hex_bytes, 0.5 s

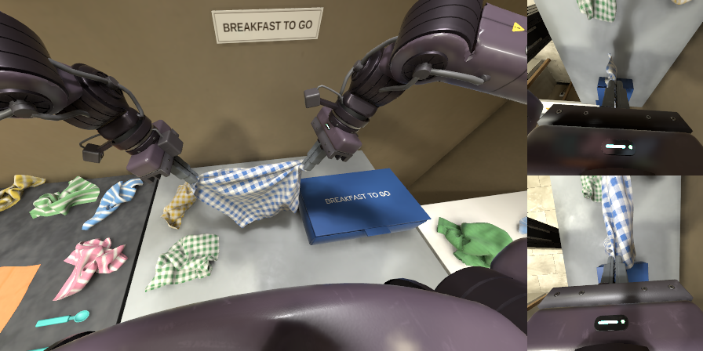R 108 321 285, -37 93 -5, -14 0 99, 2. L -165 321 246, 37 93 6, -14 0 99, 2. Base. Head -8 52. Camera 668, 0 79 61, 100 0 0

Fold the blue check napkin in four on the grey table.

800800800800800800F587FB7EE800800800800F72800800800800800
